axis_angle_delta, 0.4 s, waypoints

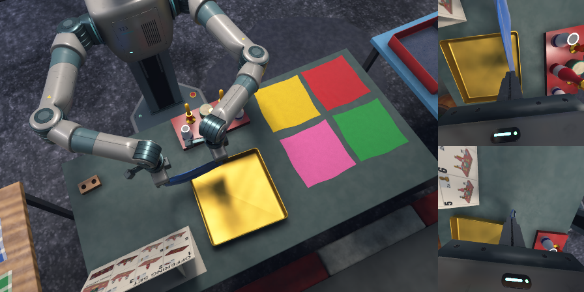R 706 -135 192, 0 0 -100, -100 3 0, 2. L 713 77 194, 0 0 -100, -100 4 0, 2. Base. Camera 1116 -44 1274, -38 13 -92, 41 91 -4

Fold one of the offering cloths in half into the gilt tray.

right position: 0.0 0.1 0.0; gripper: 0.3
left position: 0.0 0.2 0.0; gripper: 0.3
base: 4.4 8.0 0.1
